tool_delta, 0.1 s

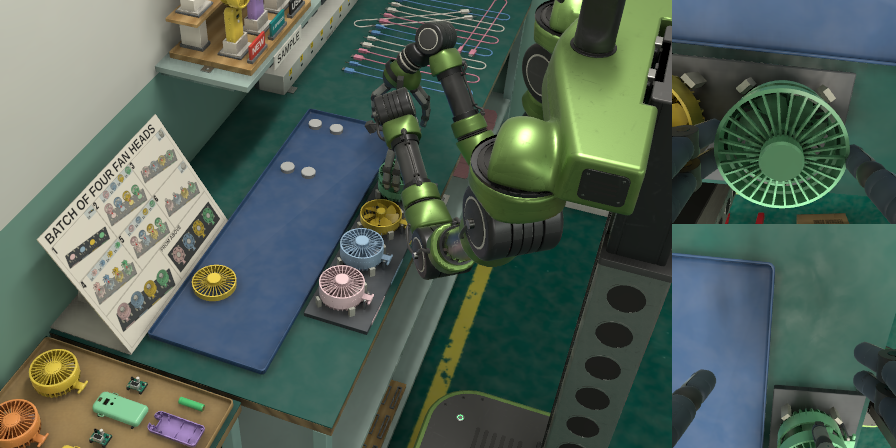R 158 1228 1716, 0 100 0, 98 0 -19, 102, tips 0 -60 145, 12 59 146, -12 59 146. L 151 1273 1558, -1 100 0, 36 0 93, 86, tips 0 51 145, 12 -51 147, -12 -52 147. Base. Camera 1348, 0 68 73, 100 0 0

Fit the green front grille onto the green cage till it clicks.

R500500500500500500501t500500500i500501501m500500500 L500500514500500500485t500473497i500524499m500523499 B500500500
